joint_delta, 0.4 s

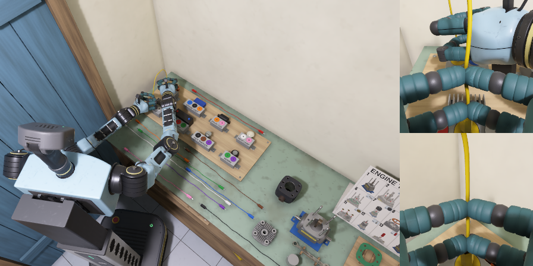R joints 54 16 -48 41 34 -3 102, 799 -171 109, 94 26 -21, 26 -96 0, 0, tips 19 -5 110, 19 7 110, -19 6 111, -19 -5 110. L joints 34 -11 -38 62 -15 -20 119, 667 -128 112, 85 -49 -21, -50 -87 0, 0, tips 19 5 110, 19 -7 110, -19 -5 110, -19 6 111. Torso joints 698. Base. Camera -314 -578 1408, 51 11 -85, 16 -99 -3

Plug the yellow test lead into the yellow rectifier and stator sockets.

R529489423434539549526500t500503498i500495496m500494495r500506496 L499487515461481531503500t500496497i500506496m500506496r500493495 B500500500
